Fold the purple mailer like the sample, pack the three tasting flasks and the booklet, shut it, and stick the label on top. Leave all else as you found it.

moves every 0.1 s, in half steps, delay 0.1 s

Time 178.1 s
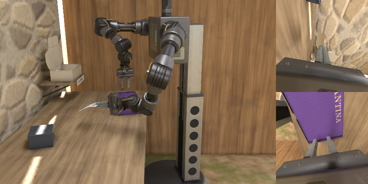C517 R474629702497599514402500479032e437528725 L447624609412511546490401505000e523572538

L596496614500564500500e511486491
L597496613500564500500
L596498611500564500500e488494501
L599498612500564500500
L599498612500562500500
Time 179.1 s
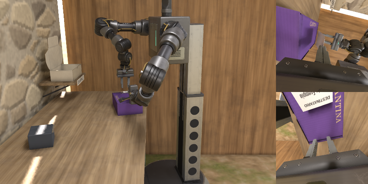C517 R474629702497599514402500479032e437528725 L483624663477513597497401512000e508578547

L496506537
hold
hold
L499500498
hold
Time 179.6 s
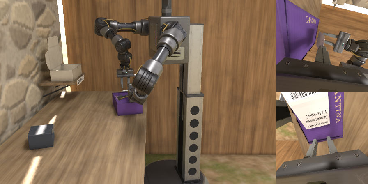C517 R474629702497599514402500479032e437528725 L482625670478513597497401513000e506581550

hold
R507518474 L500534500494500499500
R513534451 L500564500492500498500
R513536448 L501564497e496524519
R508526461 L499540498497500499500
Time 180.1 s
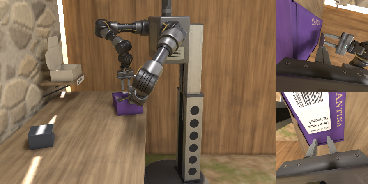C517 R476633696497599514402500479032e439533718 L482633670479517596497401517000e505584553

R506526479 L500518500
R503530491
R501528497
R499520498
R500512500
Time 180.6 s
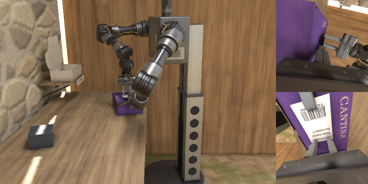C517 R477640692497599514402500479032e440538715 L482637670479518596496402518000e505585554

L499500498500500500512
hold
hold
hold
hold
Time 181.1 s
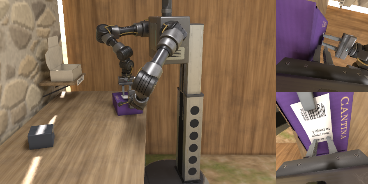C517 R477640692496599513402499479032e440538715 L482637670479518596497402518012e505585554

hold
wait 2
L499500498
L498500497
hold
hold
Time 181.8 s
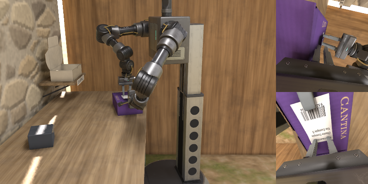C517 R477640692496599513402499479032e440538715 L482637669479518596497402517012e505585553

hold
R500508500 L508500458
R500506500 L518498418
L523496393
L523504401501500497500e548454449
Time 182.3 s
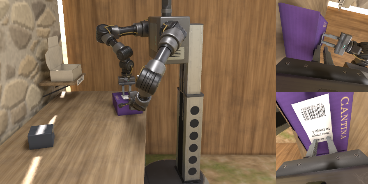C517 R477640692496599513402499479032e440538715 L485636657478518596496402518012e512579545

L514530431e527484479
L504554471e507520507
L498546508e493532522
L493520526
L494502523
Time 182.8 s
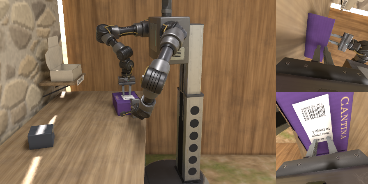C517 R477640692496599514402499479032e440538715 L486644650479517596495402517012e515580545

R501506497 L497502514
R504506478 L499500506
R510506454
R514508438
R516508434
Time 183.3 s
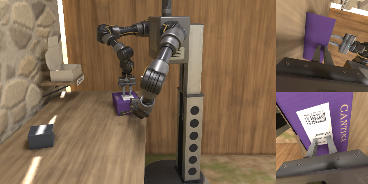C517 R478640686496599515402499479032e443539709 L486644651478518596495402517012e514581546

R516508434498498497500e525506452
R516508434
R515508432
R516508434
R510508454
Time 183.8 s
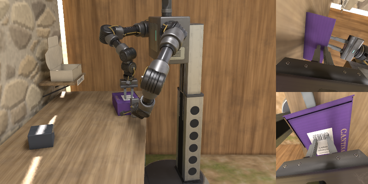C517 R482640671496599516402499479032e449539698 L486644651478518596495402517012e514580546

R507508474
hold
hold
hold
R492472517482498495503 L506490462500500500507
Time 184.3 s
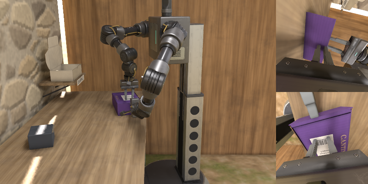C517 R482640669496599515402499479032e450539696 L486644651478518596495402517012e514581546

R481442539470498491513 L515476422500500500531
R459436568471500493500 L519450406
R449454585479500494510 L519426420500500500540
R441468592486500497500 L517414428
R439474592489500498510 L516414431500500500523
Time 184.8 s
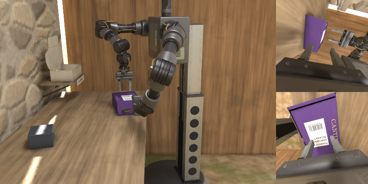C517 R472628685501600494402500478055e436530729 L490630631478518596495402517069e528563533

R439476592491500497500e485478654 L513428443501502502500
R439476592491500497510e498474658 L508448461
R438476594491500497500 L504474481
R440476591491500497505 L501490494
R452482573492500498500
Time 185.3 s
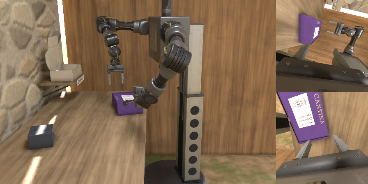C517 R456622708504599486402500478080e436525769 L492619622478518596496402517080e538552529

R464486551494500499500
R482494524
R493498507
hold
hold
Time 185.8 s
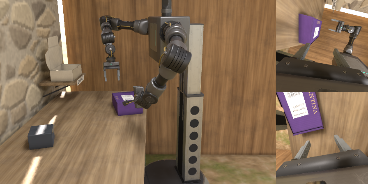C517 R451620715504599483402500478080e439524780 L492619622478517596496402517080e538552529

hold
hold
hold
L501500502
hold
hold
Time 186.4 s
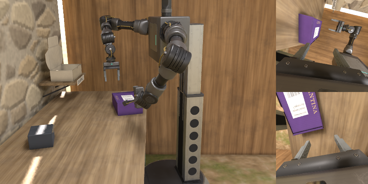C517 R451620715504599483402500478080e439524780 L493619623479517596496402517080e537552529

hold
hold
hold
hold
hold
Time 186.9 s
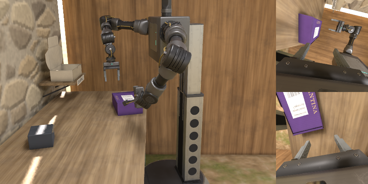C517 R451620715504599483402500478080e439524780 L493619623479517596496402517080e537552529

hold
hold
hold
hold
hold
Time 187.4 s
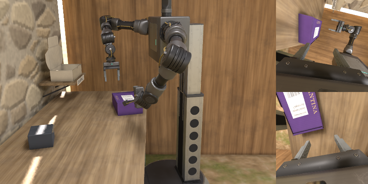C517 R451620715504599483402500478080e439524780 L493619623479517596496402517080e537552529

done
